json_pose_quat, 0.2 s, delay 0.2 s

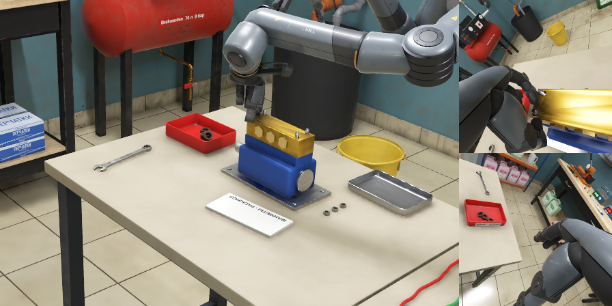R 480 -174 263, 0 0 -100, 100 0 0, 96, tips 17 -13 122, 29 106 123, 6 107 125, -18 107 121. L 591 184 139, -1 0 -100, 10 100 0, 11, tips 17 -27 108, 26 -64 109, 6 -44 72, -13 -40 64. Base. Camera 634 1745 787, 0 -90 -43, -100 -3 5
{"right": {"position": [0.480, -0.174, 0.263], "rotation": [0.000, -0.707, -0.707, 0.000], "gripper": 0.096, "thumb": [0.017, -0.013, 0.122], "index": [0.029, 0.106, 0.123], "middle": [0.006, 0.107, 0.125], "ring": [-0.018, 0.107, 0.121]}, "left": {"position": [0.591, 0.184, 0.139], "rotation": [0.004, -0.048, -0.999, 0.001], "gripper": 0.011, "thumb": [0.017, -0.027, 0.108], "index": [0.026, -0.064, 0.109], "middle": [0.006, -0.044, 0.072], "ring": [-0.013, -0.040, 0.064]}, "base": [0.000, 0.000, 0.000]}

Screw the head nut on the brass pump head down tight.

{"right": {"position": [0.480, -0.175, 0.263]}, "left": {"position": [0.592, 0.187, 0.139], "rotation": [0.005, 0.207, -0.978, 0.000], "gripper": 0.009, "thumb": [0.017, -0.029, 0.108], "index": [0.026, -0.065, 0.109], "middle": [0.006, -0.044, 0.074], "ring": [-0.013, -0.040, 0.067]}}
